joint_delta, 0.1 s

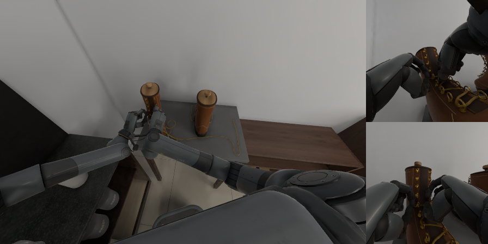R joints 22 12 -47 102 119 75 -71, 614 8 150, 86 10 -50, 44 -62 65, 2, tips 17 34 108, 25 60 109, 6 44 75, -13 41 67. L joints 48 54 -84 99 93 47 -10, 627 49 140, 59 -72 -37, -47 7 -88, 0, tips 16 -41 108, 24 -52 110, 6 -45 65, -13 -42 58. Torso joints 634. Base. Camera 125 -20 630, 62 -17 -76, -27 -96 0

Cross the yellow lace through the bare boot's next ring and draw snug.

R475522497550502508485499i500499500m500500499r500500500 L498516501509494501508500t502495497i500505497m500500500r500500500 B500500500
